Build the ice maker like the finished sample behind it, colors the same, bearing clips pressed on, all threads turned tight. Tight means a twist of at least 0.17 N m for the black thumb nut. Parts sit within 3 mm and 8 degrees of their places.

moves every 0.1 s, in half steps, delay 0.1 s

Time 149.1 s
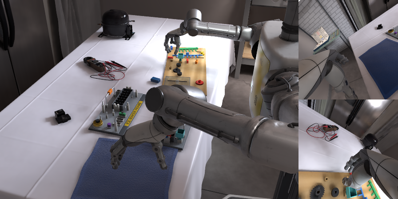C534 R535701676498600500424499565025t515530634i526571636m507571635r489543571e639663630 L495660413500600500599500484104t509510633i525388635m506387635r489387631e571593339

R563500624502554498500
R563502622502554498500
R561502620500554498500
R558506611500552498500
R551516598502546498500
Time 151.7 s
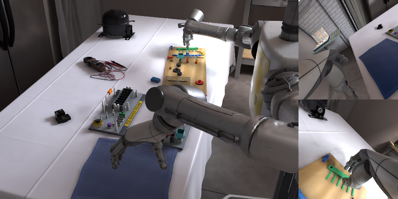C534 R560714724500600500492500600025t515530634i526571636m507571635r489543571e621666632 L495660413500600500599500484104t509510633i525388635m506387635r489387631e571593339

R502514498
R502512498
R500508498
R500504498
R502502498
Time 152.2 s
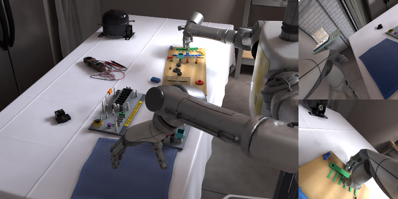C534 R560718724500600500492500600025t515530634i526571636m507571635r489543571e621667632 L495660413500600500599500484104t509510633i525388635m506387635r489387631e571593339

R502502498
Ri500500499
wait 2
Rt500501500i500499500m500498500
Rt501505500i500497500m500495500
Rm500495500
Ri500496500m500495500
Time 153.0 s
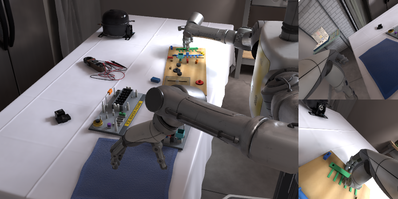C534 R560718724500600500492500600023t515531634i526570635m507569635r489543571e621668631 L495660412500600500599500484104t509510633i525388635m506387635r489387631e571593339

Rt501506500i500496501m500495500
Rm500495500
Rt501506500i500495500m500494500
Rt500502499i500493499m500500499
Ri500495499
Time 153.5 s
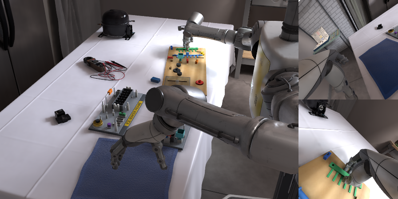C534 R560718724500600500492500600014t516534635i526564636m507563636r489543571e621668631 L495660412500600500599500484104t509510633i525388635m506387635r489387631e571593339

Rt501508498i499498499m500497498
Rt502514497i498497499m500494499r500500497
Rt502514497m500494499
Rt502513497i499496499r500500497
Rt501512497r500500497
